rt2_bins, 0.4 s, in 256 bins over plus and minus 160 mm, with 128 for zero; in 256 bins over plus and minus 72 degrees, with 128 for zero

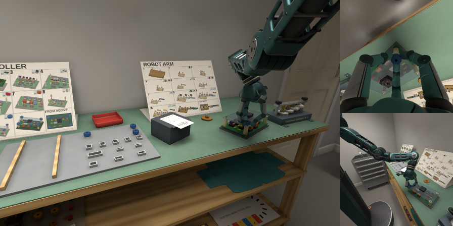R 457 -304 72, 0 0 -100, 88 47 0, 20, tips 0 -19 152, 16 9 152, -16 9 152. Base. Camera -7 290 365, 83 -43 -36, -45 -89 3

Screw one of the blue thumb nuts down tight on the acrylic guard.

0 127 128 128 128 128 116 245 128 126 129 130 129 129 126 129 130 128 128 128
